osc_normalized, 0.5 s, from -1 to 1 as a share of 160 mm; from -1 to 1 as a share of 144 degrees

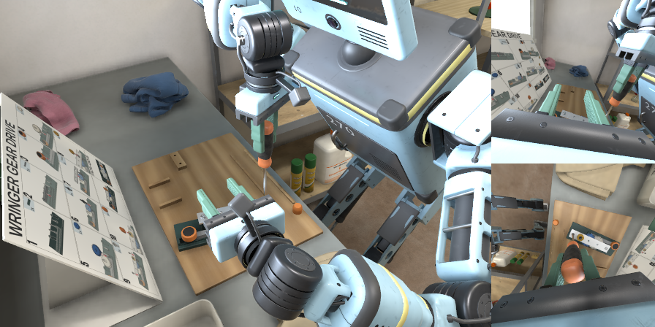R 416 27 1026, 1 -1 -100, 94 33 0, 29. L 563 96 1026, -9 -99 -7, -100 9 -1, 44. Base. Camera 766 516 1466, -41 -66 -64, -83 56 -4

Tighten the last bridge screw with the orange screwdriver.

[0.000, -0.001, 0.034, 0.000, 0.000, 0.020, 0.98, 0.000, 0.000, 0.000, 0.000, 0.000, 0.000, 0.19, 0.000, 0.000, 0.000]
